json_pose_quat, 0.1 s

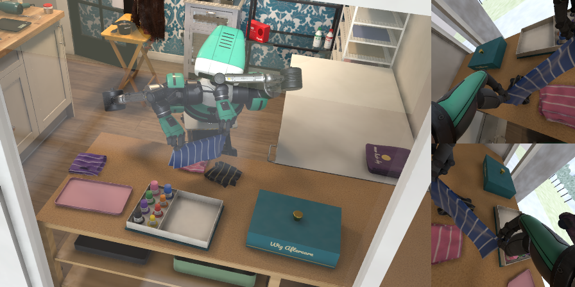R 543 -234 978, 0 0 -100, 82 57 0, 0, tips 17 43 122, 24 55 125, 5 52 123, -10 43 56, -22 42 51. L 455 -33 981, -1 0 -100, -97 -24 1, 0, tips 12 -46 124, 22 -44 123, 7 -60 125, -10 -43 56, -22 -42 51. Base. Camera 1892 -365 1993, -79 17 -59, 16 98 7
{"right": {"position": [0.543, -0.234, 0.978], "rotation": [0.001, 0.466, 0.885, 0.001], "gripper": 0.000, "thumb": [0.017, 0.043, 0.122], "index": [0.024, 0.055, 0.125], "middle": [0.005, 0.052, 0.123], "ring": [-0.010, 0.043, 0.056], "little": [-0.022, 0.042, 0.051]}, "left": {"position": [0.455, -0.033, 0.981], "rotation": [0.003, 0.786, -0.618, -0.005], "gripper": 0.000, "thumb": [0.012, -0.046, 0.124], "index": [0.022, -0.044, 0.123], "middle": [0.007, -0.060, 0.125], "ring": [-0.010, -0.043, 0.056], "little": [-0.022, -0.042, 0.051]}, "base": [0.000, 0.000, 0.000]}

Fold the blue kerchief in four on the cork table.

{"right": {"thumb": [0.017, 0.056, 0.117], "index": [0.021, 0.045, 0.121], "middle": [0.006, 0.047, 0.121], "ring": [-0.011, 0.043, 0.056], "little": [-0.021, 0.042, 0.052]}, "left": {"thumb": [0.017, -0.065, 0.116], "index": [0.021, -0.041, 0.121], "middle": [0.006, -0.050, 0.121], "little": [-0.021, -0.041, 0.052]}, "base": [-0.001, 0.000, -0.009]}
